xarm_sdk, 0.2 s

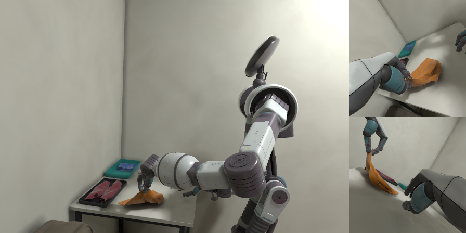R 429 47 54, 69 -21 -69, 66 -20 72, 20, tips 21 38 154, 30 78 155, 6 78 154. L 615 252 134, 13 -19 -97, -55 81 -23, 0, tips 22 -50 152, 30 -68 154, 6 -66 153. Base. Camera 293 1400 704, 16 -98 -14, -98 -17 6
right.set_servo_cartesian([429.2, 46.6, 53.5, 133.9, -0.1, 73.3])
right.set_gripper_position(142)
right.move_thumb(21.0, 37.9, 153.6)
right.move_index(30.0, 78.0, 154.6)
right.move_middle(5.8, 78.3, 154.0)
left.set_servo_cartesian([615.2, 252.4, 133.6, -166.8, -0.2, -145.9])
left.set_gripper_position(0)
left.move_thumb(22.2, -50.3, 151.9)
left.move_index(30.1, -67.7, 154.0)
left.move_middle(5.9, -65.8, 152.9)
base.move(0.0, 0.0, 0.0)

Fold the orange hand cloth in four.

right.set_servo_cartesian([429.1, 46.6, 53.7, 133.9, -0.1, 73.3])
right.set_gripper_position(140)
right.move_thumb(20.9, 38.0, 153.6)
right.move_index(30.0, 77.8, 154.2)
right.move_middle(5.8, 78.5, 154.1)
left.set_servo_cartesian([614.9, 241.6, 166.4, -166.1, -0.4, -143.3])
left.move_thumb(23.8, -68.3, 144.4)
left.move_index(29.1, -53.7, 148.0)
left.move_middle(6.0, -62.1, 151.1)
